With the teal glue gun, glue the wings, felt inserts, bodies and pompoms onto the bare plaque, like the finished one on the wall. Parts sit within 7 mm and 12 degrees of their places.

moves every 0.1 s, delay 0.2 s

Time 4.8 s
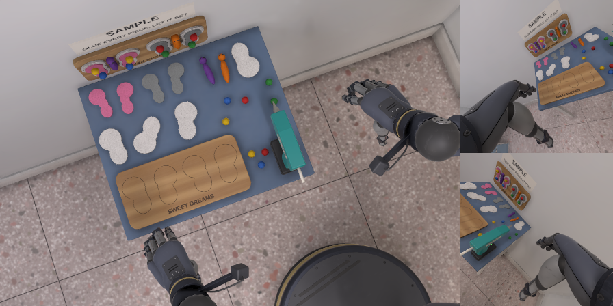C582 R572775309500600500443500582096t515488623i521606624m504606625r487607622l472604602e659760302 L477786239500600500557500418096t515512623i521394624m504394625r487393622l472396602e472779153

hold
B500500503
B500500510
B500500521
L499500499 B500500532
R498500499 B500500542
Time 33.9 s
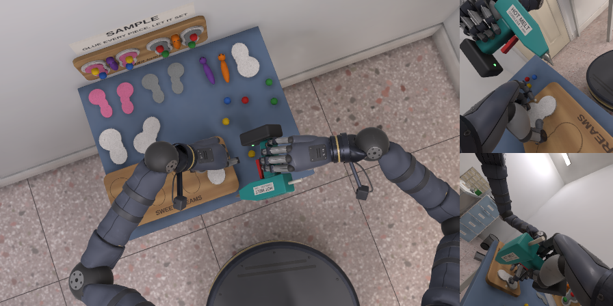C582 R526803289428570501432430479022t515527624i520564625m504563625r487562621l472561609e636816256 L492838292500600500402500480028t516483607i516423607m506457574r491460566l479461559e427804225

L500499500e489475504
Le490474504
Le491474504
Rr501497499l501498500 Le492475504
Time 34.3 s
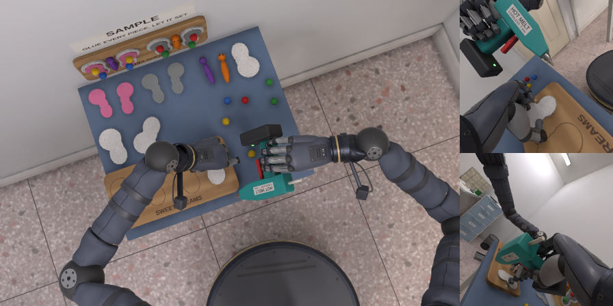C582 R525803289428570501432430479022t515527624i520564625m504563625r487562621l472561609e636816256 L493838292500600500402500480028t516483607i516423607m506457574r491460566l479461559e423794226

Le494476504
Le495476504
Le496476504
Le497477504
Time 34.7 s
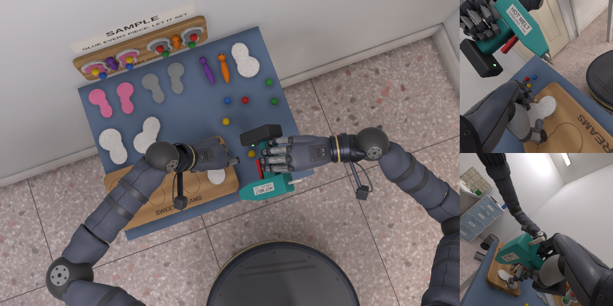C582 R525803289428570501432430479022t515527624i520564625m504563625r488562621l472561609e636816256 L493838292500600500402500480028t516483607i516423607m506457574r491460566l479461559e421786228

Le499475506
Le500476506
Le500478504
Le502478506
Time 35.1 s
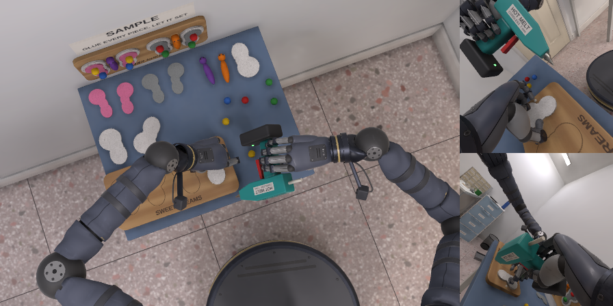C582 R525803289428570501432430479022t515527624i520564625m504563625r488562621l472561609e636816256 L492838292500600500402500480028t516483607i516423607m506457574r491460566l479461559e419773231

hold
hold
hold
hold
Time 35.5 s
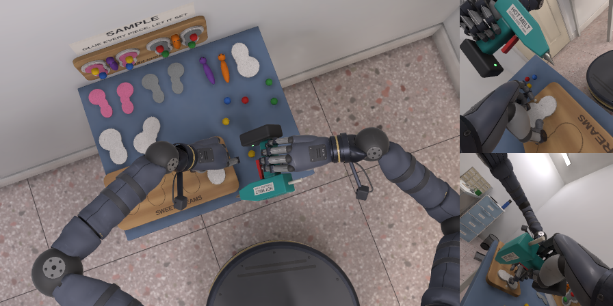C582 R526803289428570501432430479022t515527624i520564625m504563625r488562621l472561609e636816256 L493838292500600500402500480028t516483607i516423607m506457574r491460566l479461559e420767232

R487501509 L490497503500497500500t500501500i499499500
R473503520501500501500 L479494507500495500500
R461505526 L474495510500495500500
R457506528501499500500 L474498510500496500500
R456511524 L475499509500495500500
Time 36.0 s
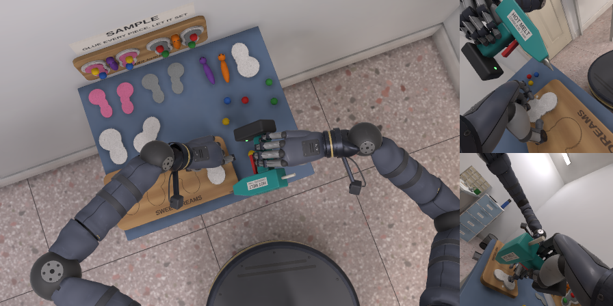C582 R518804295428569501432430478022t515527624i520564625m504563625r488562621l472560609e625817261 L487836294500600500403500476029t516484607i516422607m506457574r491460566l479461559e418767229

R457516519 L476499509500495500500e497497495
R464519509 L475500509500495500500
R474517502 L478499509500495500500
R487511498501500501500 L493493506
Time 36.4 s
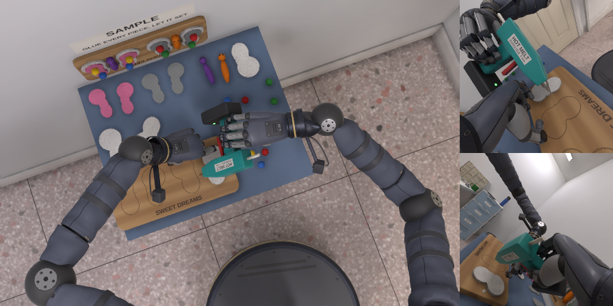C582 R499810305428570500432430477022t515527624i520564625m504563625r488562621l472561609e606816266 L476836298501600500405501469030t516484607i516422607m506457574r491460566l479461559e416767226

L508487504
L511488502
R501499499501500500500 L509492501
R499501499 L505495500i500498500
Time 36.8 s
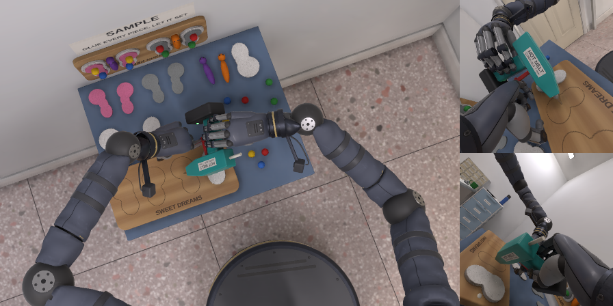C582 R493814304428569501433430477022t515527624i520564625m504563625r488562621l472560609e603817265 L473834301501600500406500465029t516484607i516423607m506457574r491460566l479461559e416766226

Rt500533487i501483494l501499499 Li500497500
Li500496500
hold
R501499499i499485495r500498500l501498499 L502497500i499495500
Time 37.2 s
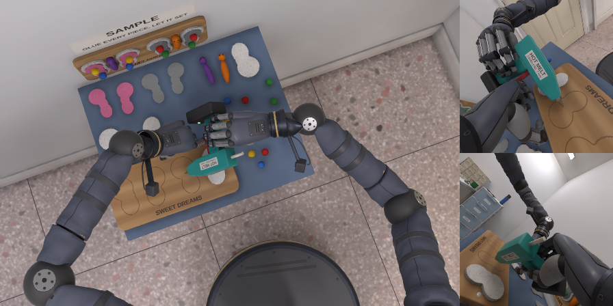C582 R494814305428569501433430476022t515527624i522564625m504563625r488562621l472561609e604817265 L474832301501600499406500465028t516484607i516425607m506457574r491460566l479461559e417766227

R512490498e512495503 L496500499
R524480496 L492501499501499500500t499503503i498492504
R532477488t500534487r500496499 L500492508500494500500i499495504
R535480479500500500500 L511484518500488500500t499503504i499498505
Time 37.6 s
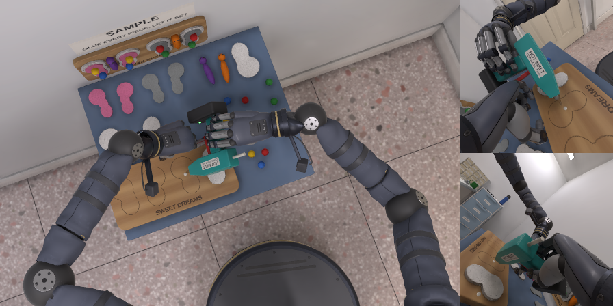C582 R497811304428569501432430476022t516527624i522564625m504563625r488563622l473561608e609816266 L473833301501600500406501465031t516484607i516420608m506457574r491460566l479461559e416766226

R534487471 L519486528500481501500t500503504i500500505
R532492466 L522495533500476501500t500503505i500499506e515486523
R530495463500500500500l500499500 L523499535500473500500t500505507i500497506
R529496463e538500481 L523499535501471500500t500503505
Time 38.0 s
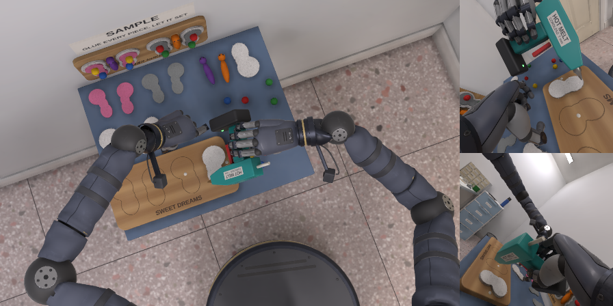C582 R512804294428570502432430477022t516527624i522564625m504563625r488562622l473561608e625817261 L478828310500600499416500445037t515488612i514416614m506457574r491460566l479461559e421762233

R527496465500500500500e535497481 L523500535501471500500t500505508i500496506
R524496469 L523499535501471500500t500503505
R514497482 L523500535501471501500t502505505i501495505
R504499494 L523500536501471501500t501502503i501498503
